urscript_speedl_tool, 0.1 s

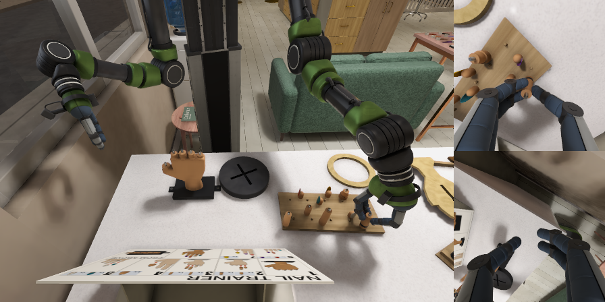R -392 410 483, 12 98 -17, -55 21 81, 25, tips 0 -22 146, 12 21 147, -12 21 147. L 354 521 286, 0 100 0, 57 0 -82, 5, tips 0 11 144, 12 -10 146, -12 -13 147. Camera 584, -2 69 72, 100 3 0

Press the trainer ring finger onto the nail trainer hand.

speedl(in_tool([0.000, 0.000, 0.000, 0.00, 0.00, 0.00]), a=5) # right
rq_move(203) # right
set_thumb([0.000, 0.000, 0.000]) # right
set_index([0.000, 0.000, 0.000]) # right
set_middle([0.000, 0.000, 0.000]) # right
speedl(in_tool([-0.017, -0.012, -0.104, 0.01, 0.01, 0.04]), a=5) # left
rq_move(255) # left
set_thumb([0.000, 0.000, 0.000]) # left
set_index([0.000, 0.000, 0.000]) # left
set_middle([0.000, 0.000, 0.000]) # left
